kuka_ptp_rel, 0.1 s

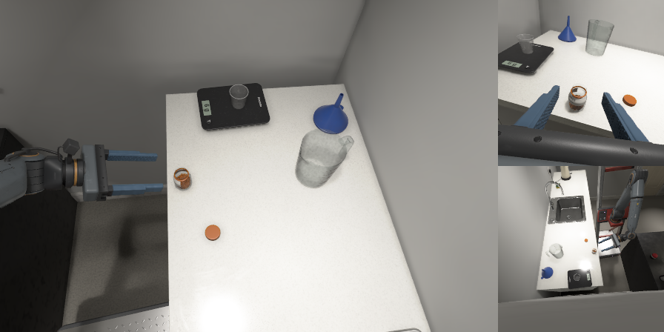R joints 9 8 131 -82 63 -47, 489 -314 105, 6 -91 -42, -100 -7 1, 80. Torso joints 525. Camera 57 -417 868, 46 -16 -87, -22 -97 6

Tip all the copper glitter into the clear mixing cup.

PTP_REL {A1 0.38, A2 0.51, A3 0.08, A4 -0.79, A5 -0.87, A6 0.47}
